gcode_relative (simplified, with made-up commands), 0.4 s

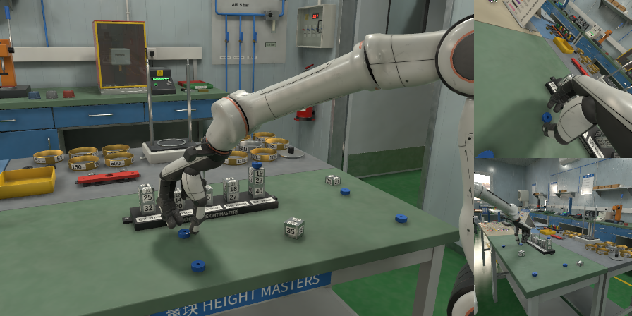R 560 333 818, -1 0 -100, 87 49 -1, 38, tips 21 37 176, 34 96 178, 9 96 178, -14 58 94, -30 56 84. Base. Camera -243 532 1219, 89 -36 -29, -38 -93 1

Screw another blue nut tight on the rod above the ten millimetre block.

G91 G1 X-1.1 Y-0.5 Z-14.7 A-0.1 B0.1 C0.0 S37.8
